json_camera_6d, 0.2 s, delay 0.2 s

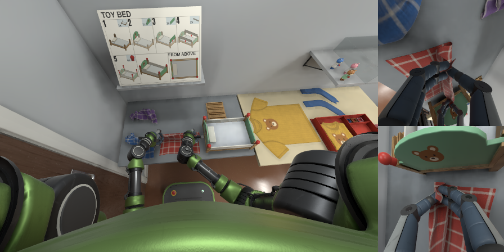R 45 66 893, 36 -4 93, 22 98 -5, 0, tips 0 -8 145, 12 4 147, -12 4 147. L -183 85 891, 31 7 95, 16 -99 2, 0, tips 0 19 143, 12 7 143, -12 7 143. Base. Camera 894, 0 -47 -88
{"right": {"position": [0.045, 0.066, 0.893], "rotation": [0.908, -0.218, -0.359, 0.217, 0.975, -0.046], "gripper": 0.000, "thumb": [0.000, -0.008, 0.145], "index": [0.012, 0.004, 0.147], "middle": [-0.012, 0.004, 0.147]}, "left": {"position": [-0.183, 0.085, 0.891], "rotation": [-0.938, -0.149, 0.314, 0.163, -0.986, 0.019], "gripper": 0.000, "thumb": [0.000, 0.019, 0.143], "index": [0.012, 0.007, 0.143], "middle": [-0.012, 0.007, 0.143]}, "base": [0.000, 0.000, 0.000]}

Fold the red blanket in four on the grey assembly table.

{"right": {"position": [0.041, 0.000, 0.897], "rotation": [0.906, -0.219, -0.362, 0.182, 0.974, -0.134], "gripper": 0.000, "thumb": [0.000, 0.014, 0.134], "index": [0.012, -0.016, 0.137], "middle": [-0.012, -0.014, 0.138]}, "left": {"position": [-0.186, 0.022, 0.894], "rotation": [-0.939, -0.143, 0.312, 0.187, -0.975, 0.117], "gripper": 0.000, "thumb": [0.000, 0.007, 0.138], "index": [0.012, 0.015, 0.138], "middle": [-0.012, 0.015, 0.138]}, "base": [0.000, 0.000, 0.000]}
